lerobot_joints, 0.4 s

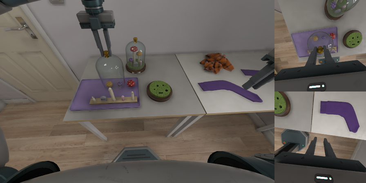R joints 15 110 -5 122 111 -89 28, 380 -514 220, 0 0 -100, 1 -100 0, 31. L joints 113 30 -94 96 -68 96 -113, 587 130 269, -1 0 -100, 1 -100 0, 27. Torso joints 578. Base. Head -3 52. Camera 129 -5 536, 61 -3 -79, -5 -100 0
{"right_j1.pos": 14.9, "right_j2.pos": 109.5, "right_j3.pos": -5.3, "right_j4.pos": 121.9, "right_j5.pos": 111.4, "right_j6.pos": -88.6, "right_j7.pos": 27.8, "right_grip.pos": 24, "left_j1.pos": 113.4, "left_j2.pos": 30.1, "left_j3.pos": -93.9, "left_j4.pos": 96.3, "left_j5.pos": -68.5, "left_j6.pos": 95.8, "left_j7.pos": -112.9, "left_grip.pos": 21, "t1.pos": 577.9, "forward.pos": 0.0, "left.pos": 0.0, "turn_left.pos": 0.0, "pan.pos": -2.7, "tilt.pos": 52.1}

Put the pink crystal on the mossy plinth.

{"right_j1.pos": 18.5, "right_j2.pos": 104.6, "right_j3.pos": -22.1, "right_j4.pos": 131.5, "right_j5.pos": 98.5, "right_j6.pos": -78.7, "right_j7.pos": 35.1, "right_grip.pos": 24, "left_j1.pos": 116.6, "left_j2.pos": 30.4, "left_j3.pos": -93.2, "left_j4.pos": 83.9, "left_j5.pos": -67.6, "left_j6.pos": 102.6, "left_j7.pos": -124.2, "left_grip.pos": 0, "t1.pos": 578.3, "forward.pos": 0.0, "left.pos": 0.0, "turn_left.pos": 0.0, "pan.pos": -2.8, "tilt.pos": 52.1}
